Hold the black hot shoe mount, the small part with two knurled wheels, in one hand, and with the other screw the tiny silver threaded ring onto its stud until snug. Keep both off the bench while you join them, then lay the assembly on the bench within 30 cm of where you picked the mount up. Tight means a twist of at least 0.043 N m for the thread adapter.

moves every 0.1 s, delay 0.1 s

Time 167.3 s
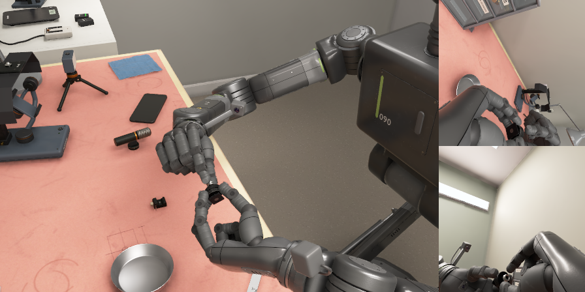C536 R497598361532525409466413465003t515534624i516559625m506544574r490540566l479539560e511633483 L500600354466477591584449518014t515470624i523441626m506439625r490457556l478458551e612623314

R501499501t501510497i502490497m500500497r500500497l500500497
Rt500499500i500501500m500499500r499500500l501500500
Rt499497501i499504501m500500501r500500501l500500501
Rt499496501i498506501
Ri499503501
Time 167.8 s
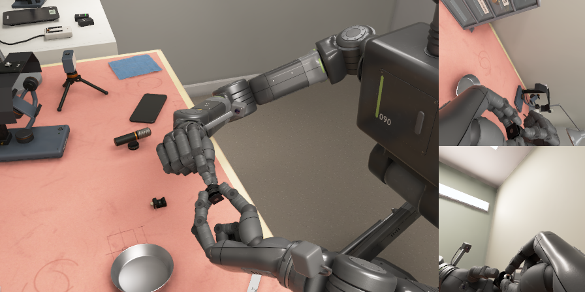C536 R497598361532524408466412465003t515534624i516559625m506543574r490540566l479539559e511634483 L500600354466477591584449518014t515470624i523441626m506439625r490457556l478458551e612623314

Rt500499500i500501500
Rt500505500i500495500
Rt500505500
Ri500495500
Rt500499500i501494500
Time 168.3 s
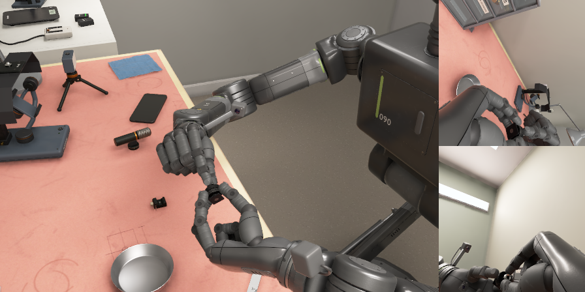C536 R497598361532524408466412465001t515535625i516558626m506544575r490540566l478539560e511634483 L500600354466477591584449518014t515470624i523441626m506439625r490457556l478458551e612623314

Rt501504499i501496499m500500499l500500499
Rt502511497i502490496m500500497r500500498l501500498
Rt502518494i502485493r500500497l501500497 Lt501476491
Rt501513496i501490496m500500497
Rt502508497i501495498m500500497r500500497l501500497
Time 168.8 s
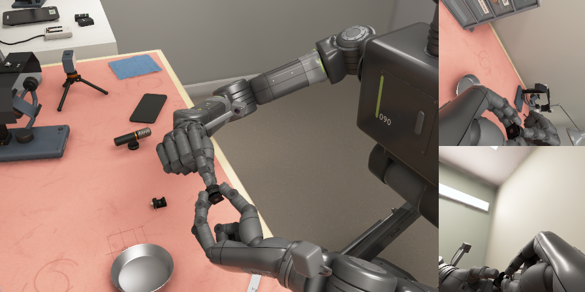C536 R497598361532524408466412465000t514536624i516554625m506544572r490540564l479539557e511634483 L500600354466477591584449518014t514470624i523441626m506439625r490457556l478458551e612623314

Rm500500497r500500497
Rm500500497l500500498
Rm500500497r500500497l500500498
hold
Rm500500497r500501497l500501498
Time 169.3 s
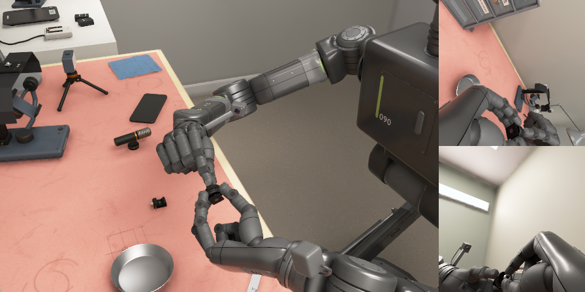C536 R497598361532524408466412465000t514536624i516555625m506544568r490540560l479539554e511634483 L500600354466477591584449518014t514469624i523441626m506439625r490457556l478458551e612623314

hold
hold
Rm500501498r499501499l500501499
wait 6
Rt502509497i502491497m500500501r500500501l500500501
Rt500496500i501504500m500500502r500499502l500500502
Rt498495500i501505500m500500503r500499503l500499502 Lt503476492
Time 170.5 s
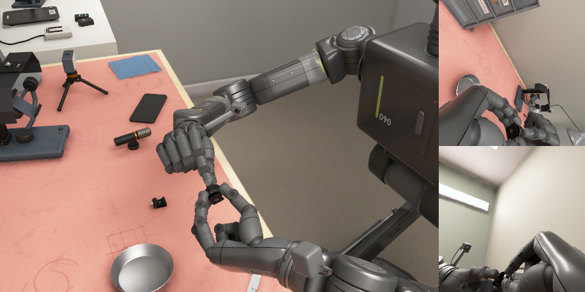C536 R497598361532524408466412465000t514536624i517555625m506545564r490541558l478541552e511634483 L500600354466477591584449518014t514469624i523441626m506439625r490457556l478458551e612623314

Rt495497500i504504500m500500503l501499502
Rt492501500i507499500r500500502
Rt491505500i508495500m500500502r500500502l501500502
Rt494506500i505494500
Rt502509499i500492498m500500502
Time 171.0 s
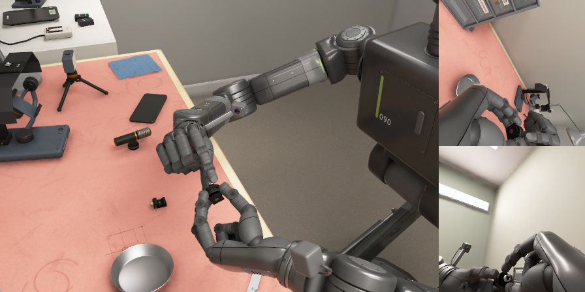C536 R497598361532524408466412465000t505535624i525556625m506545568r490541561l479540556e511634483 L500600354466477591584449518015t513470624i523442626m506439625r490457556l478458551e612623314

Rt510513498i495487496r500500501
Rt514515497i494484494l500500501
Rt515508499i496491497r500500501
Rt514507498
Rt514509497i496491495m500500501 Lt504475491
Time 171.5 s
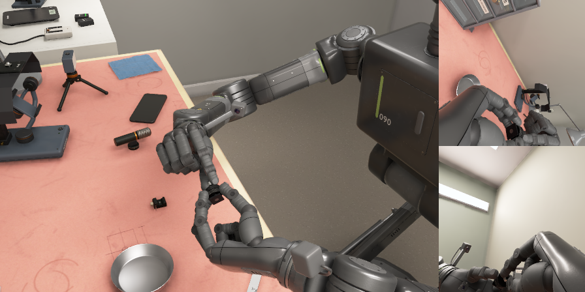C536 R497598361532524408466412465000t508540624i523550625m506545570r490541563l478540557e511634483 L500600354466477591584449518015t514470624i523442626m506439625r490457556l478458551e612623314

Rt513512495i497489494
Rt513513495
Rt513516493r500500501
Rt511516493i500486494
hold
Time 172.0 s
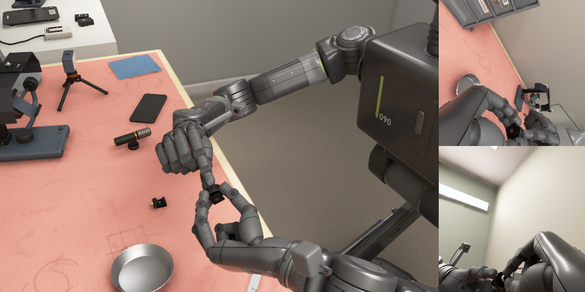C536 R497598361532524408466412465000t511540623i520552625m506545571r490541564l478540557e511634483 L500600354467477592584449518014t514470624i523442626m506439625r490457556l478458551e612623314

Rt510516493
Rt505495501i495504500
Rt506491501i495507500
Rt504487503i496510501
Rt501490502i501506500
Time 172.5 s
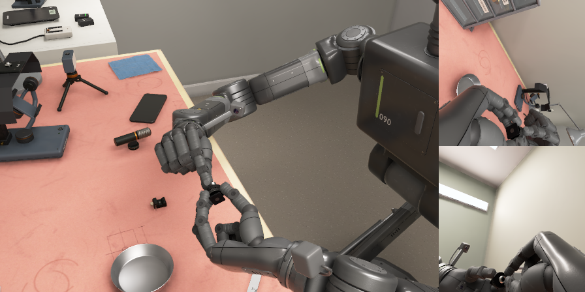C536 R497598361532524408466412465000t512537622i516557625m506545571r490541564l478540557e511634483 L500600354467477592584449518014t514470624i523442626m506440624r490457556l478458551e612623314

Rt496496501i506501500
R501498502t490503500i509497500
Rt490506500i508495500
Rt497508500i503493499
Rt507512499i497489497
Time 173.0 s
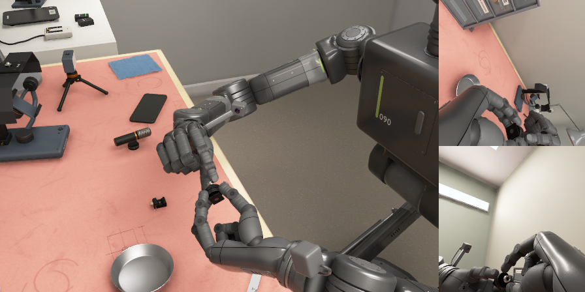C536 R497598361532524408466412465000t504537624i526555625m506545571r490541564l478540557e511634483 L500600354466477591584449518014t514470624i523442626m506440624r490457556l478458551e612623314

Rt514515497i494484495
Rt515508498i495490497
Rt514507498i497492497
Rt514509497
hold
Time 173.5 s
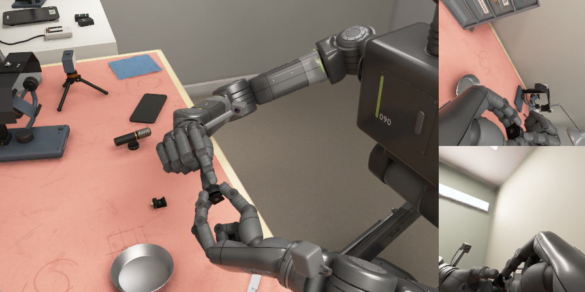C536 R497598361532524408466412465000t509539624i521551625m506545571r490541564l478540557e511634483 L500600354467477591584449518014t514470624i523442626m506440624r490457556l478458551e612623314

Rt512512496i498490495
Rt511513495i498488494
Rt511514495
Rt511515494
Lm500510496
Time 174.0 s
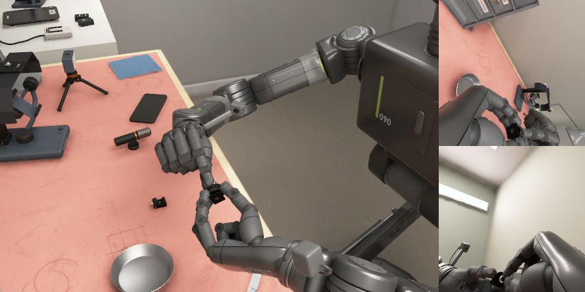C536 R497598361532524408466412465000t513547621i519548623m506545571r490541564l478540557e511634483 L500600354467477592584449518014t514470624i523442626m506440624r490457556l478458551e612623314

Rt500490502i499507502
Rt500487503i500509502
Rt500486503i500511502
Rt499488503i502507501
Rt497492502i504502500
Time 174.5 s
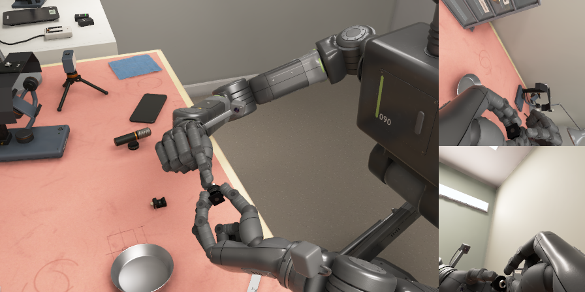C536 R497598361532524408466412466000t510541622i519557625m506545571r490541564l478540557e511633483 L500601354467478592584449518015t514470624i523442626m506439625r490457556l478458551e612623314

Rt495495502i506497500
Rt495500501i506495500
Rt498504500i503494499
Rt505509499i498491498
Rt511513498i494486496
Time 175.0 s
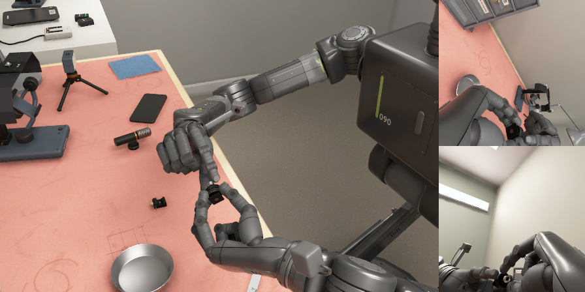C536 R497598361532524408466412465000t505539624i525552624m506545571r490541564l478540557e511634483 L500600354466477591584449518015t514470624i523442626m507439625r490457556l478458551e612623314

Rt514514497i494485495
Rt514508499i496492497
Rt515508498i498493496
Rt515510497
Rt514512496i499491496
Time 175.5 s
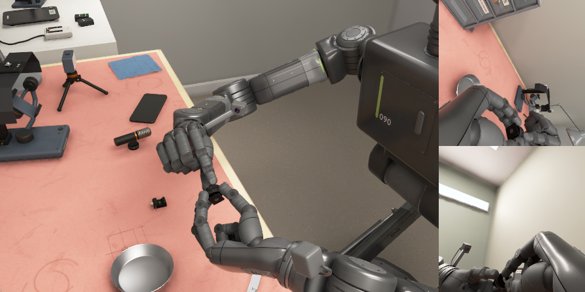C536 R497598361532524408466412465000t509539625i521551625m506545571r490541564l478540557e511634483 L500600354466477591584449518015t514470624i523442626m507439625r490457556l478458551e612623314

Rt511513495i498489495 Lt505475491
Ri498487494
Rt510513494
Rt509512495i501490495
hold
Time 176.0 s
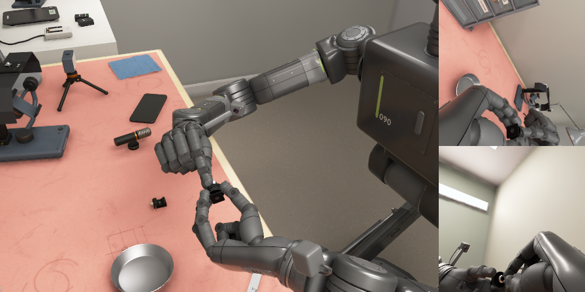C536 R496598361531524408466413465000t513544622i518549624m506545571r490541564l478540557e511634483 L500600354467477592584449518015t515470624i523442626m507440625r490457556l478458551e612623314

Rt500491502i501507502
Rt498487502i501509501
Ri501509501
Rt497491502i503505501
Rt495499501i505500500
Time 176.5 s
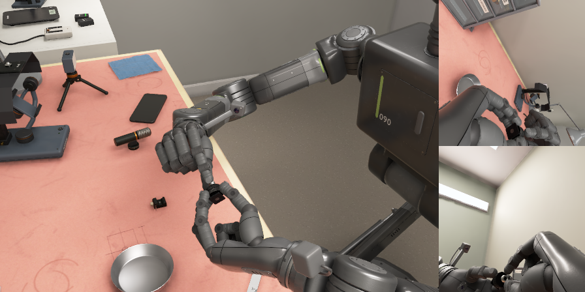C536 R497598361532524408466412465002t510535623i519558625m506545571r490541564l478540557e511634483 L500600354467477591584449518015t516470624i523442626m507440625r490457556l478458551e612623314

Rt493504500i506496500
Rt496506500i505495500
Rt502507500i501493499
Rt509511498i495488496 Lt502474491i498513495
Rt514514497i494484494
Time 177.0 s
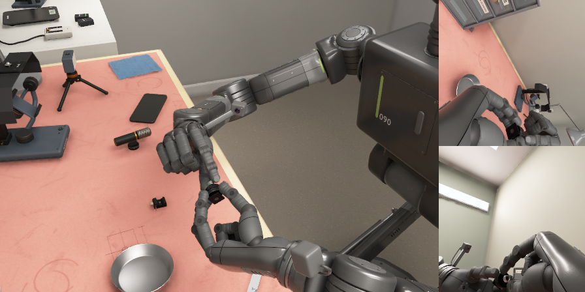C536 R497598361532524408466412465000t507541624i524551624m506545571r490541564l478540557e511634483 L500600354466477591584449518015t516470624i523442626m507440625r490457556l478458551e612623314

Rt515508498i496490496
Ri497492497
Ri496492496
hold
Rt512511497
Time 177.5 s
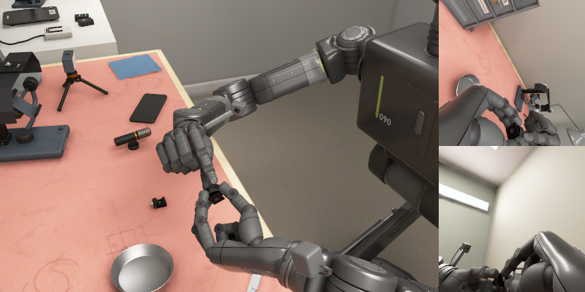C536 R497598361532524408466412465000t509539624i522551625m506545571r490541564l478540557e511634483 L500600354466477591584449518014t515470624i524442626m507439625r490457556l478458551e612623314

R501499501t513512496
hold
Ri498490495
Rt511512496
Rt498499499i500502500
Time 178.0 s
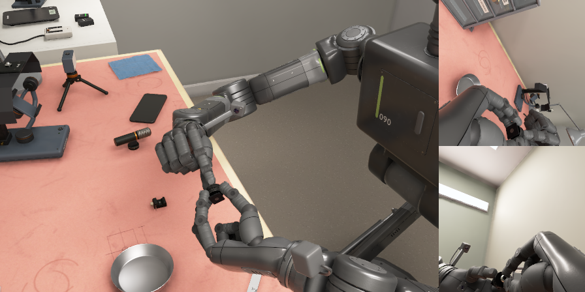C536 R497598361532524408466412465000t511539624i520552625m506545571r490541564l478540557e511634483 L500600354467477592584449518014t515470624i524442626m507439625r490457556l478458551e612623314

Rt496496500i503505501
Rt495495500i504506501
Ri503503500
Rt497500500i503500500
Rt497502500i504498500
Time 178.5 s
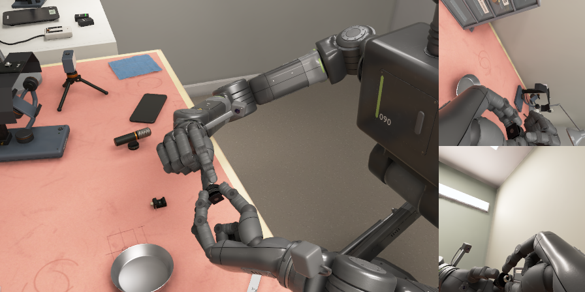C536 R497598361532524408466412465001t506535624i524557625m506545571r490541564l478540557e511634483 L500600354466477591584449518014t515470624i524442626m507439625r490457556l478458551e612623314

Rt497503500i504497500
Rt500505500i500496499
Rt507509499i496491497
Rt513513497i493485495
Rt514513496i495485494
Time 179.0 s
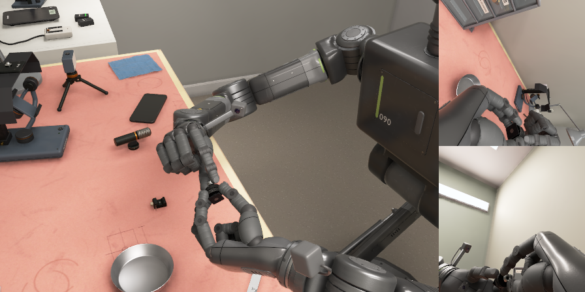C536 R497598361532524408466412465000t507541624i524550624m506545571r490541564l478540557e511634483 L500600354466477591584449518014t515470624i524442626m507439625r490457556l478458551e612623314

Rt514507498i497492497
hold
Rt513505499i495492496
Ri497492497
Ri498492497
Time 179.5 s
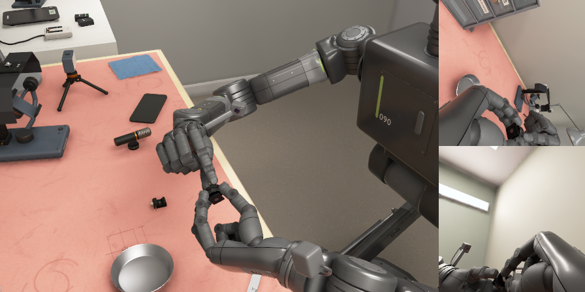C536 R497598361532524408466412465000t509540624i522551625m506545571r490541564l478540557e511634483 L500600354466477591584449518014t515470624i524442626m507439625r490457556l478458551e612623314

hold
hold
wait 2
Rt506510498i498491496
Rt499502499i502499498
Rt494498500i504503500
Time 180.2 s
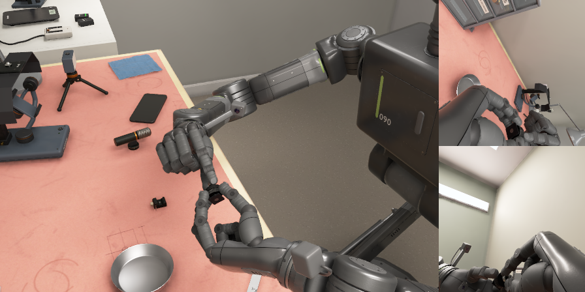C536 R497598361532524408466412465000t509540624i522551625m506545571r490541564l478540557e511634483 L500600354466477591584449518014t515470624i524442626m507439625r490457556l478458551e612623314

Rt497496500i503505500
Rt501494500i499506501
Rt506494500i494506500
Rt508495500i492505500
Rt499501500i501499500
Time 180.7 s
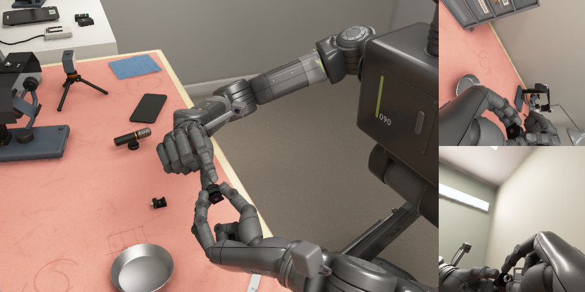C536 R497598361532524408466412465003t508534624i521558625m506545571r490541564l478540557e511634483 L500600354466477591584449518014t514470624i524442626m507439625r490457556l478458551e612623314

Rt501501500i500500501m500499502r500500501l500499501
Rt504500500i497502500m500498504r500500502l501499502
Ri495503500l501499502
Rt505498500i497503500
Ri498502500l500500501 Lt504475490
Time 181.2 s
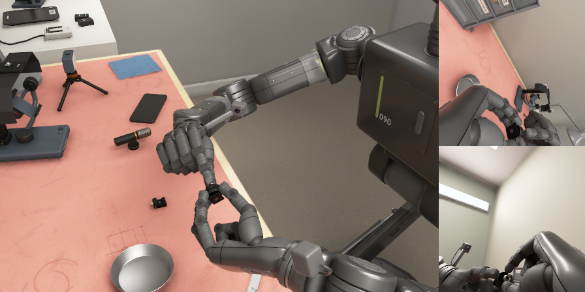C536 R497598361532524408466412465004t514533624i517561625m506543574r490540566l479539559e511634483 L500600354466477591584449518014t514470624i524442626m507439625r490457556l478458551e612623314

R500499502498499504500
R500499502496497512500
R501500501493494521500
R501499501490492529500
R501499501488491533500
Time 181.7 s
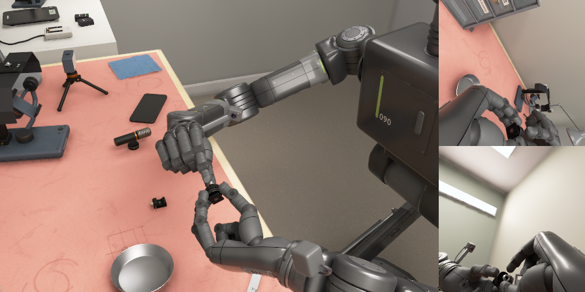C536 R497598361532524408481407469005t515532624i516562625m506543575r490541566l479539560e512636479 L500600354466477591584449518014t515469624i524442626m507439625r490457556l478458551e612623314

R501498502488491535500
R501498502489491533500
R501498502491492528500
R501499502493495519500
hold
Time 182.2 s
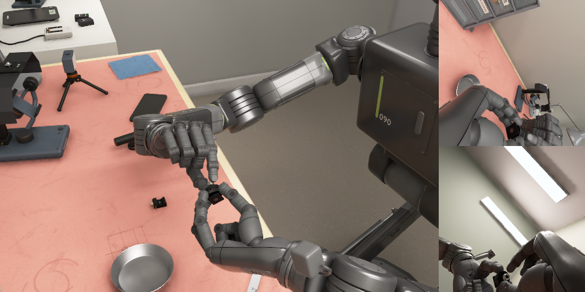C536 R497598361532524409537408488005t515532624i516562625m506543575r490541566l479539560e514630466 L500600354466477591584449518014t515469624i524442626m507439625r490457556l478458551e612623314

R501499502499499503500
hold
hold
R502499501t500502500i500498500
Rt500504500i500496500
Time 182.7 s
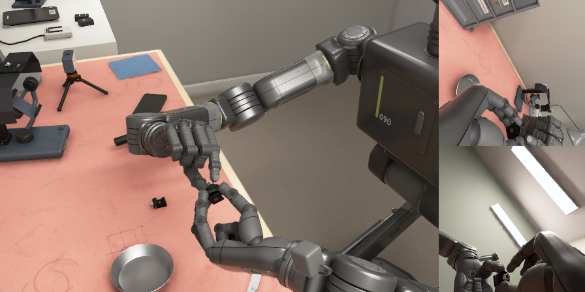C536 R497598361532524408545411492005t515532624i516562625m506543575r490541566l479539560e513627464 L500600354466477591584449518014t515469624i524442626m507439625r490457556l478458551e612623314

R502499501i500496500
Rt500503500i501495500
Rt500499500i501495500
Ri501495500
Rt500503499i500498499
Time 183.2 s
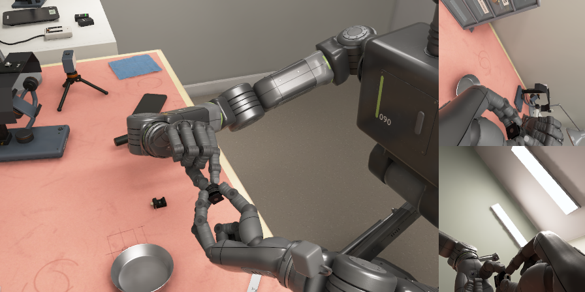C536 R498598361532524409545411492000t515535624i516557626m506543575r490541566l479539560e514628464 L500600354466477591584449518014t515469624i524442626m507439625r490457556l478458551e612623314

R501498501501501498500t501508498i501495498m500500498r500500498l500500498
R501499501503502492500t501513496i501491496m500500497r500500497l501500497 Lm499512495
R501499502505504484500m500500497
R501499502508506475500i501490497m500500497r500500497l501501497e504522516
R501499501510508469500m500500497r500500497
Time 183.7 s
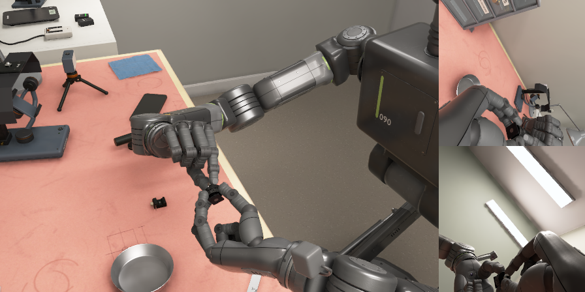C536 R498598361532524409531406486000t514537624i516555625m506543572r490540563l479539557e514633468 L500600354466477591584449518014t515469624i524442626m506439625r490457556l478458551e612623314

R501499501511509466500t503510497m500500497l500500498
R501499501512510466500i502491496m500500497r500500497l500500498
R501499501512509466500
R502498501511509466500t505511497m500500497r500501497l500501498
R502498501511509465500
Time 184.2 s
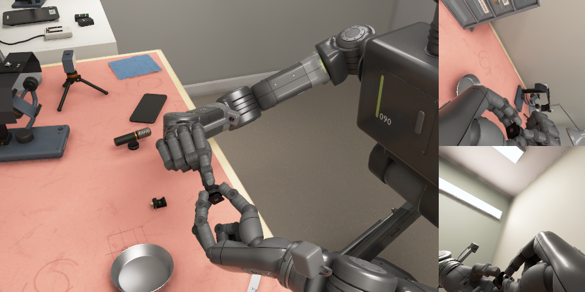C536 R497598361533524409472410466000t513537624i517554625m506544568r490540559l479540554e511634482 L500600354467477591584449518014t515469624i524442626m506439625r490457556l478458551e612623314

R502498501512509466500m500500497r500501498l500501498
R501498501512509466500
R501499501512509466500
R500499501510508471500t507511497m500501498r499501499l500501499 Lt501476491m500512494
R499500501509507477500t503508497i500494498e497460503
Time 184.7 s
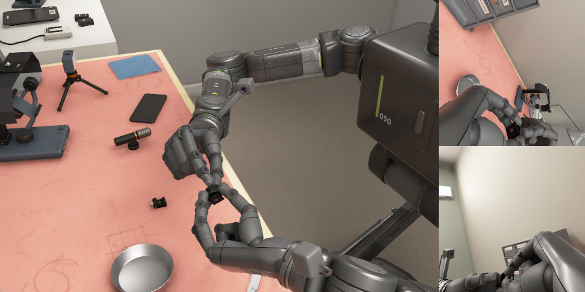C536 R498598361533523408427444460000t515538624i517554624m507544564r490541557l478541552e505614491 L500600354466477591584449518014t516469624i524441626m506439625r490457556l478458551e612623314

R498500501506504487500t500503499i499499500r500502499
Rt496499500m500500501r500501501l501499501
Rt496499500m500500502r500500502l501499502
Rt496501499i500498499
Rt498504499i501496499
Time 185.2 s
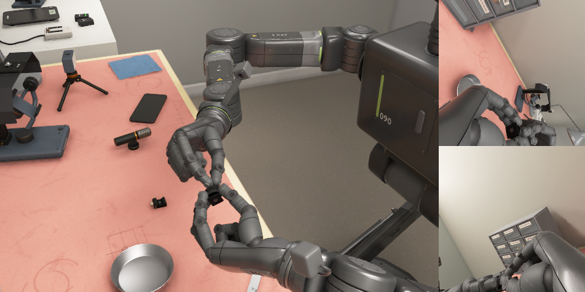C536 R498598361532524408415465461000t518540623i517552624m507545564r490543558l479541552e505603492 L499601354466478591584449518014t513469624i524442626m507438625r490457556l478458551e612623315

Rt498505498i501495498m500500499r500500499l500500499
Rt497503499i500498499m500500501r500499500l501500500
Rt497496500i499505500m500501503r500500502l500500502 Lt505477491
Rt496490501i498512501m500500506r500498506l501498506
Rt496488502i498514502m500499504r500499504l500499504
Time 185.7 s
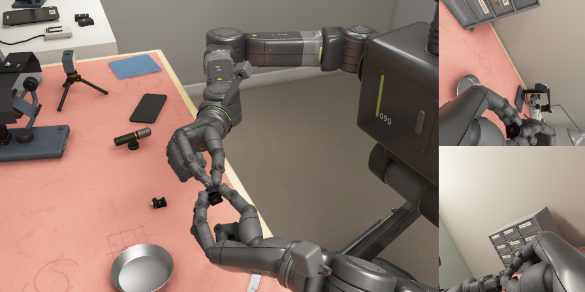C536 R498598361532524408415465461000t518540623i517552624m507545565r490542558l479541553e505603492 L500600354466478591584449519014t513469624i524442626m507438625r490457556l478458551e612623314

Rt497489501m500500503l500500503
Rt499495501m500500502r500500502l500500502
Rt500499500i500501500l500499503
Rm499500502r500500502 Lt505476491
Rr500500502
